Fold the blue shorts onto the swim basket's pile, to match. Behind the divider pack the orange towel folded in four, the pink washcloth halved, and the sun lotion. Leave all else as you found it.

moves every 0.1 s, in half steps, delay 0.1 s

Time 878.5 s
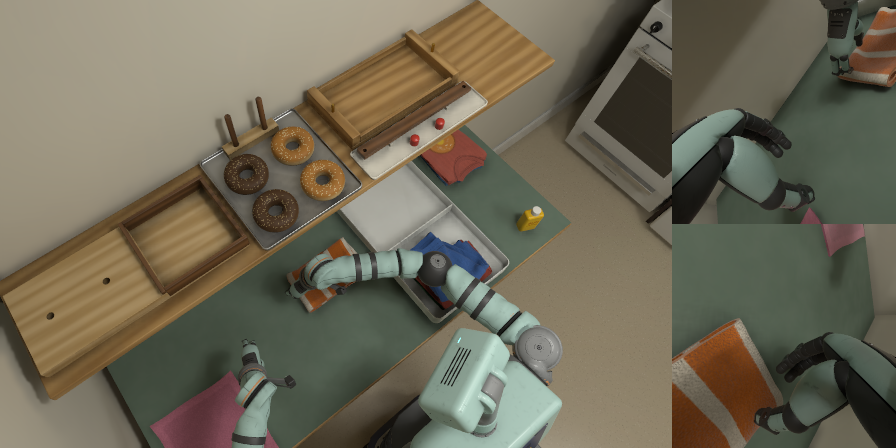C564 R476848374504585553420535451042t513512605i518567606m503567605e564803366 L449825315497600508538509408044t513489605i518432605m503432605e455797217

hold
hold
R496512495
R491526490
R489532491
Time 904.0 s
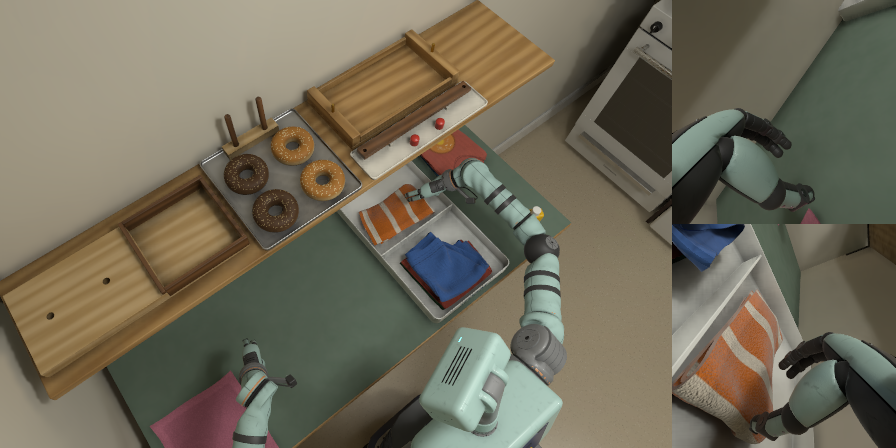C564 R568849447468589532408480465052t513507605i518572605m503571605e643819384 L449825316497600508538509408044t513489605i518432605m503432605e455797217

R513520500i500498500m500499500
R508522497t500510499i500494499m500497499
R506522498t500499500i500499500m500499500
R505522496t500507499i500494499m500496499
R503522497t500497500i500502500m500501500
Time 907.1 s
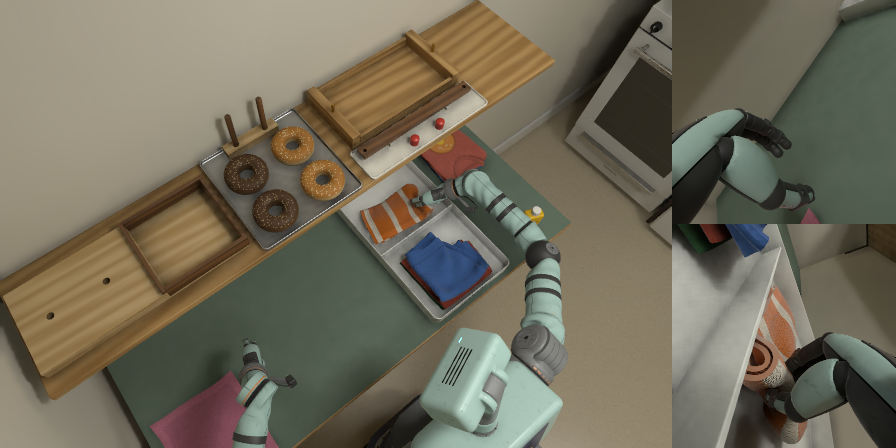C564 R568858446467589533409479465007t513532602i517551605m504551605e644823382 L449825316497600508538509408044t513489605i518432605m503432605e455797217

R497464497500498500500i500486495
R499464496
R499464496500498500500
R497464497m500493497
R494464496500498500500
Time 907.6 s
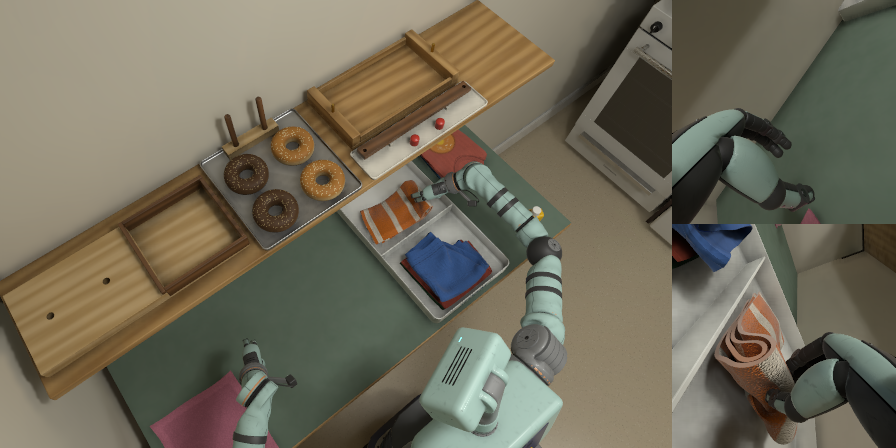C564 R567849446467589532409480464006t514532602i517551605m504551605e643819384 L449825316497600508538509408044t513489605i518432605m503432605e455797217

R491460490500496500500
R485454488
R485452486500496500500
R483452487
R483452487501498502500
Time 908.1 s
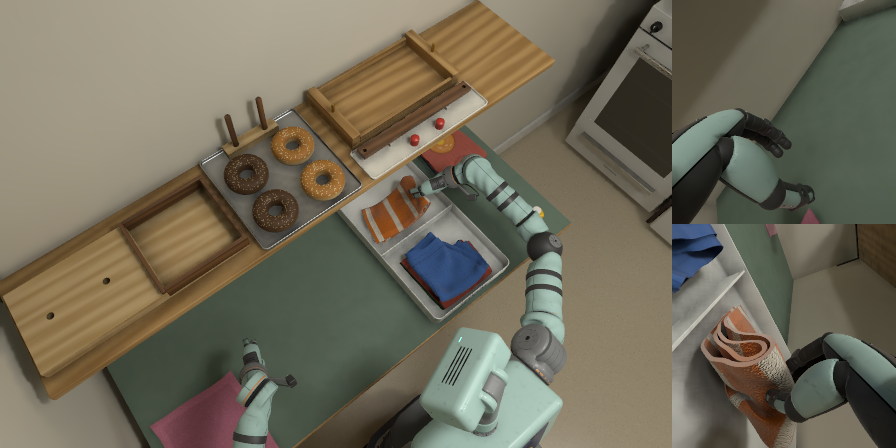C564 R563838444467589531410480461006t514532602i517551605m503551605e642815385 L449825316497600508538509408044t513489605i518432605m503432605e455797217

R483452487501496502500
R483452487
R485452486500496500500t501515494
R485452488
R486452490501498502500
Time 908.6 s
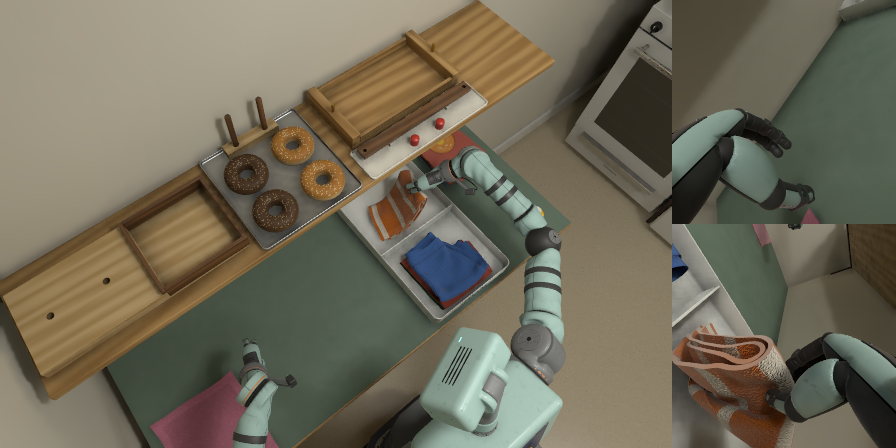C564 R558825440465589530412480458006t514532602i517551605m503551605e639809386 L449825316497600508538509408044t513489605i518432605m503432605e455797217

R487450487501498502500
R487450487501498502500
R488450489e483474506
R488452489500498500500
R488452489502496499500
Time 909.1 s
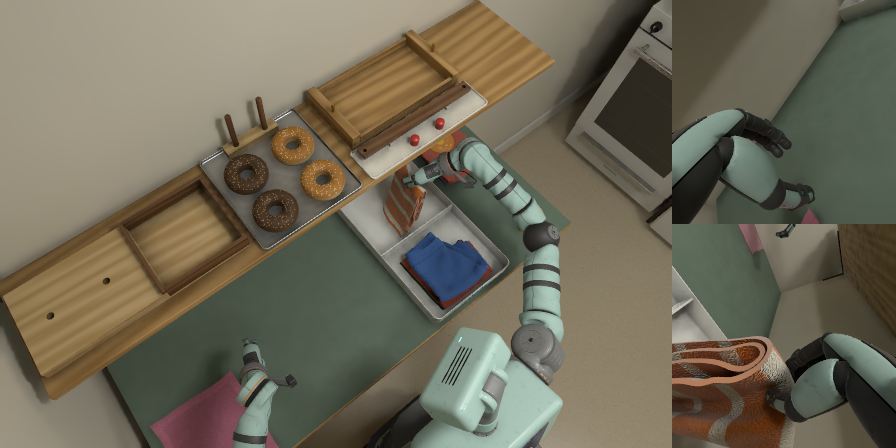C564 R554812438464589530412479456006t514532602i517551605m503551605e636802387 L449825316497600508538509408044t513489605i518432605m503432605e455797217

R488456489
R493470492501500502500
hold
hold
hold
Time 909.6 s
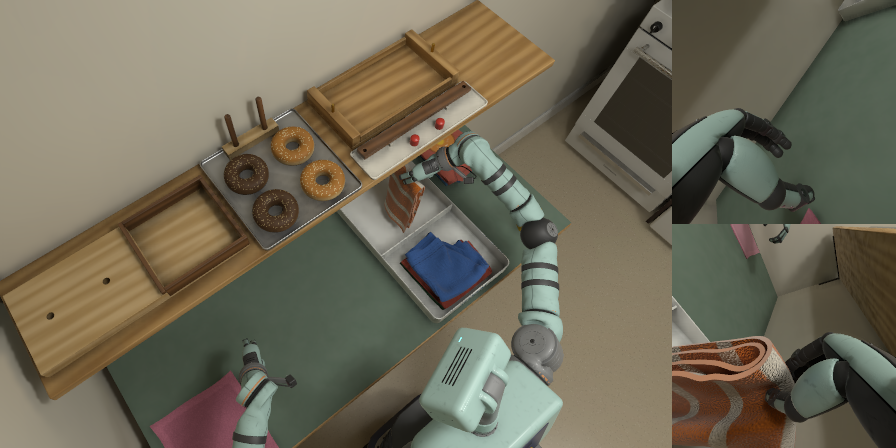C564 R552806436464588530413479455006t514532602i517551605m503551605e634800388 L449825316497600508538509408044t513489605i518432605m503432605e455797217

hold
hold
hold
hold
hold
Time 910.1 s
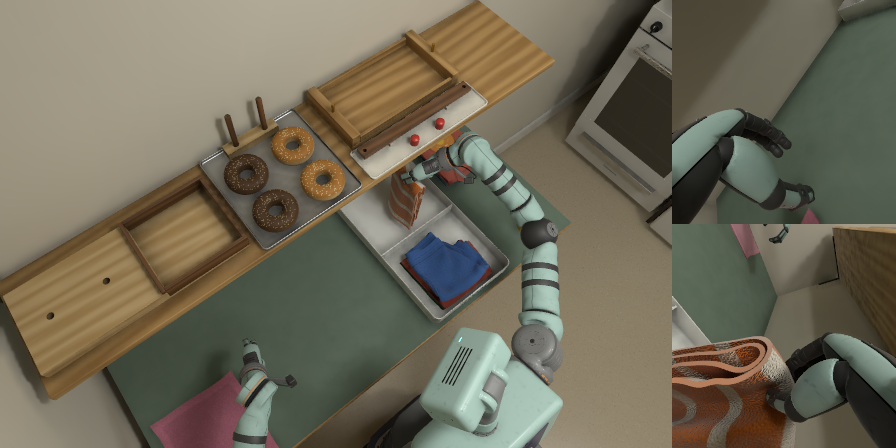C564 R552806436464588530413479455006t514532602i517551605m503551605e634800388 L449825316497600508538509408044t513489605i518432605m503432605e455797217

hold
hold
hold
hold
hold
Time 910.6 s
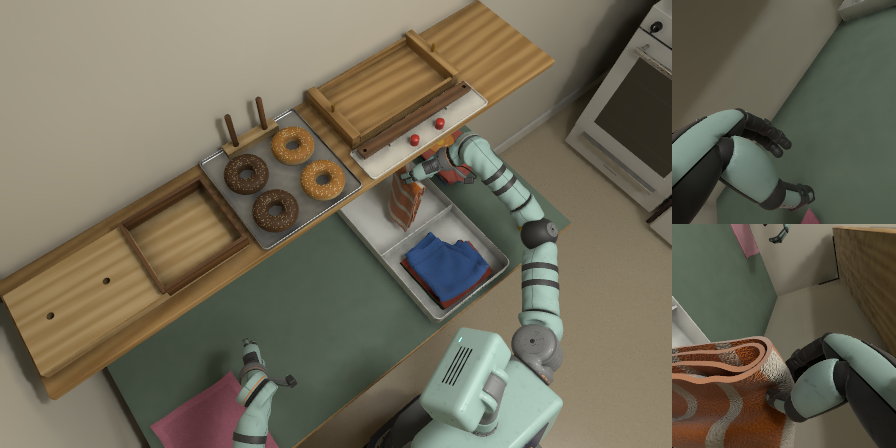C564 R552806436464588530413479455006t514532602i517551605m503551605e634800388 L449825316497600508538509408044t513489605i518432605m503432605e455797217

hold
hold
hold
hold
hold
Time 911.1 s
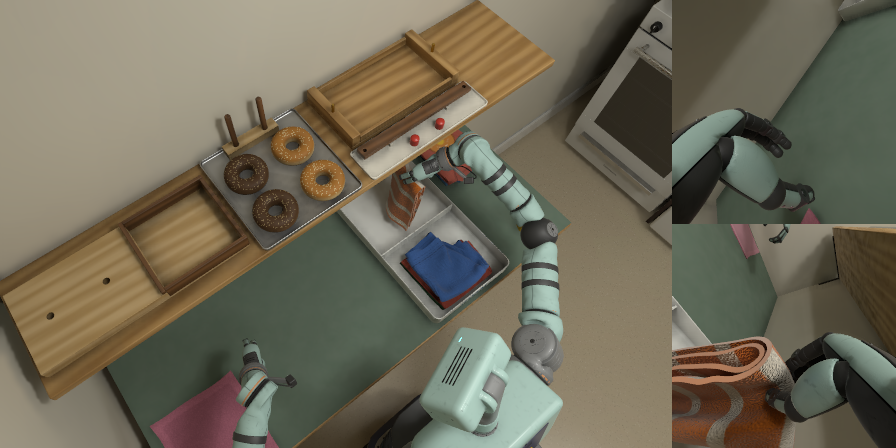C564 R552806436464588530413479455006t514532602i517551605m503551605e634800388 L449825316497600508538509408044t513489605i518432605m503432605e455797217

hold
hold
hold
hold
hold
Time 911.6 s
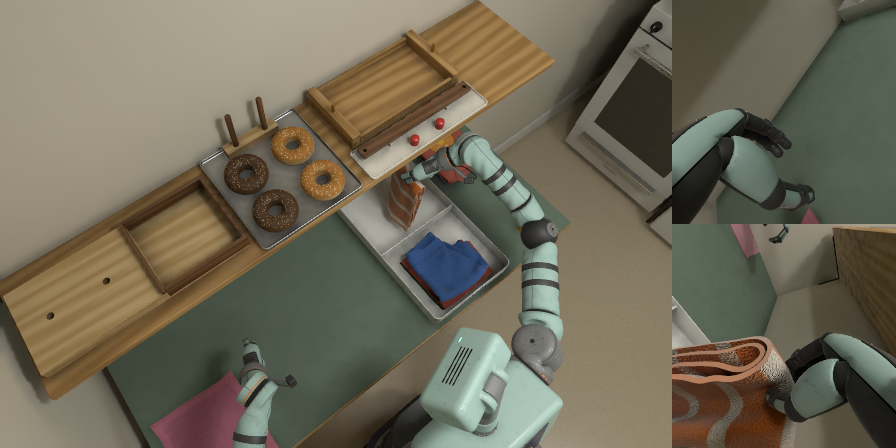C564 R552806436464588530413479455006t514532602i517551605m503551605e634800388 L449825316497600508538509408044t513489605i518432605m503432605e455797217

hold
hold
hold
hold
hold
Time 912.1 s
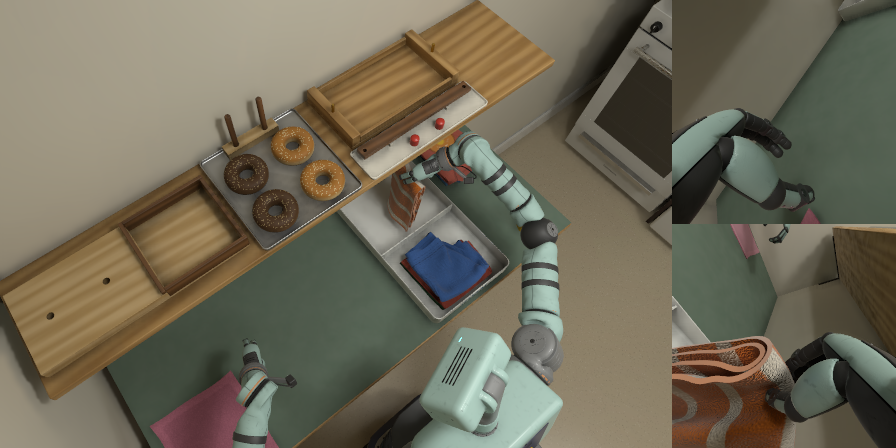C564 R552806436464588530413479455006t514532602i517551605m503551605e634800388 L449825316497600508538509408044t513489605i518432605m503432605e455797217

hold
hold
hold
hold
hold
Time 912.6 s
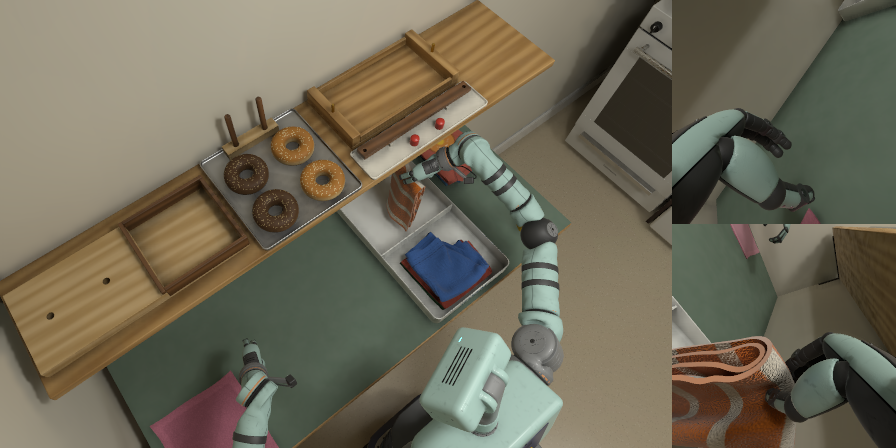C564 R552806436464588530413479455006t514532602i517551605m503551605e634800388 L449825316497600508538509408044t513489605i518432605m503432605e455797217

hold
hold
hold
hold
hold
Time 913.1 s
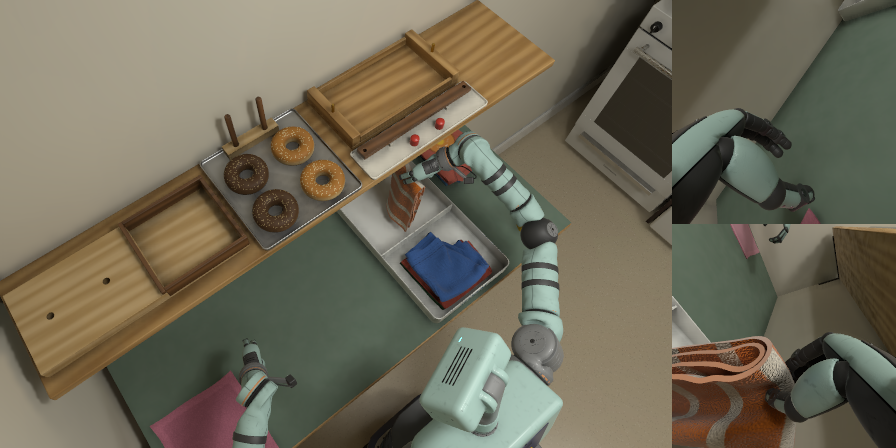C564 R552806436464588530413479455006t514532602i517551605m503551605e634800388 L449825316497600508538509408044t513489605i518432605m503432605e455797217

R513498506501500497500
R525498517503500497500
R530498520505498496500
R530498520504500494500
R530498520504500494500
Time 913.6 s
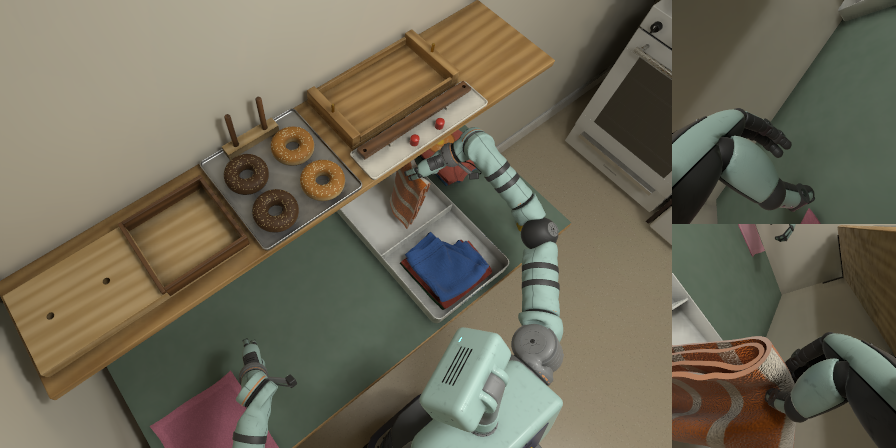C564 R558806441466588532413483455006t514532602i517551605m503551605e634799388 L449825316497600508538509408044t513489605i518432605m503432605e455797217

R530500520505500496500
R527500518503500497500
R527500518503500495500
R527502517504500494500m501493498
R523502513503500495500t501516494
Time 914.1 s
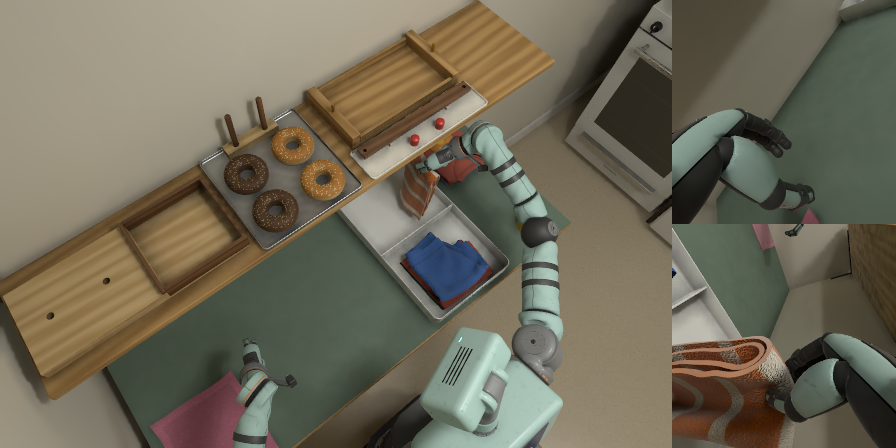C564 R565807447470589535412489454006t514532603i517551605m503550605e633798388 L449825316497600508538509408044t513489605i518432605m503432605e455797217

R521502514503500495500
R521504514i500486495m500493497
R521504512503500497500
R521504512503500495500
R521504512503502495500t500517493i499485494m500492497
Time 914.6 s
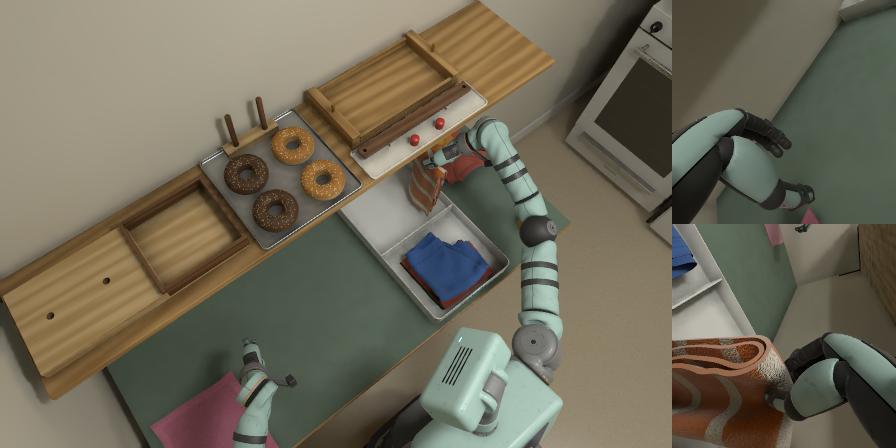C564 R571809452473589537412493453006t515532603i518551605m504550605e632797388 L449825316497600508538509408044t513489605i518432605m503432605e455797217

R518504511503502495500
R508508504503500495500
R496512493503500495500
R490516489504500494500t500518493
R487514487504500494500
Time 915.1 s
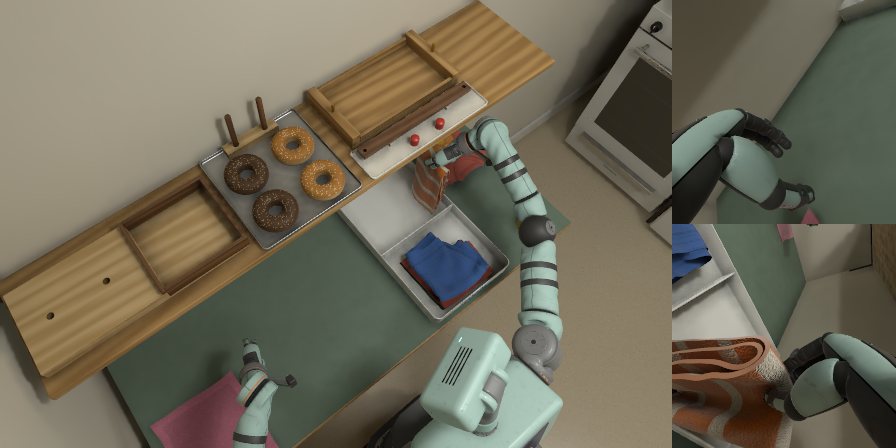C564 R572813453478589540411499454006t515531603i519551605m503549605e632798388 L449825316497600508538509408044t513489605i518432605m503432605e455797217

R482512483502500493500
R476510478502500493500i498485494
R473508477502500493500m500492496
R473508477502500493500e494498502
R473506477502500493500
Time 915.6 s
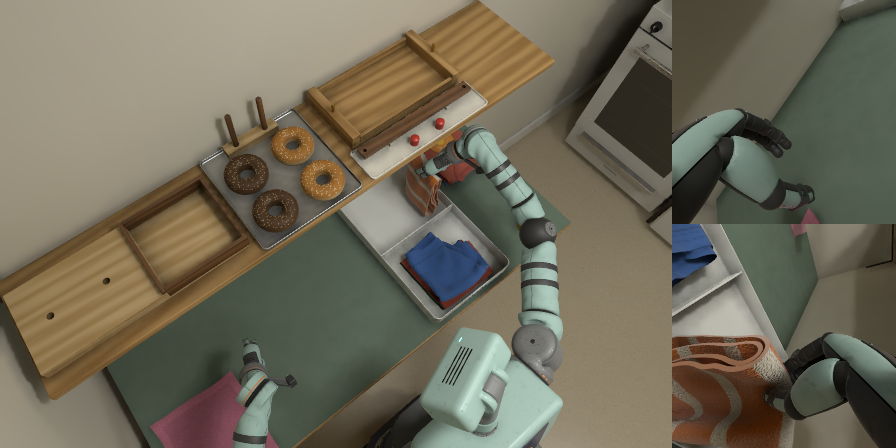C564 R566817448484589542411506454006t515531604i517551605m503549605e633799388 L449825316497600508538509408044t513489605i518432605m503432605e455797217

R473508477502498493500
R470512474502498493500
R470518472502500493500m501493497
R468520473504500494500
R468520473504500494500
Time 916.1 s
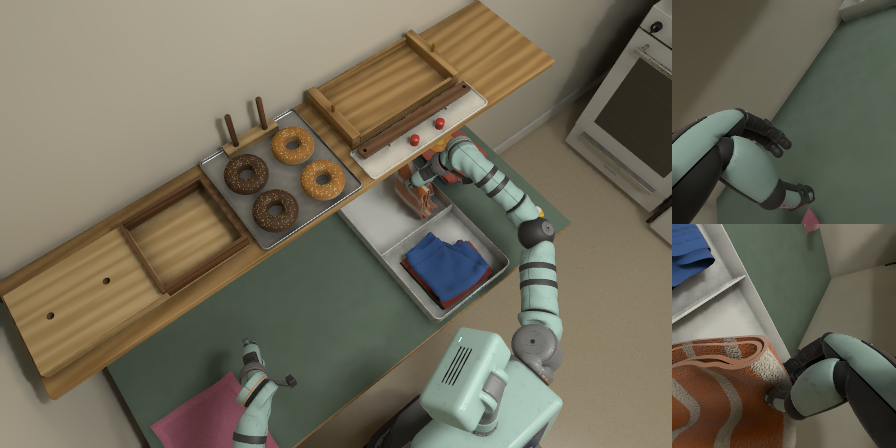C564 R557822442490589545412514454006t515531604i517551605m503549605e632800388 L449825316497600508538509408044t513489605i518432605m503432605e455797217

R468520473504500492500
R468522475504500492500i500485494
R471524476504500492500t500519492
R473528477503500491500
R476528478501500491500
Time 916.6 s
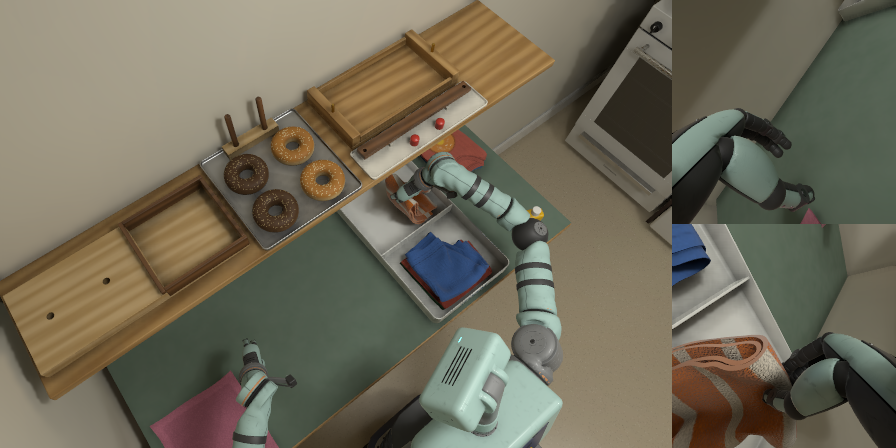C564 R549829435498588548414522455006t516531604i518550605m503548605e628803389 L449825316497600508538509408044t513489605i518432605m503432605e455797217

R476528478502500493500
R476530478504500492500
R477528480503500491500
R479530482503500491500
R482532485504500492500
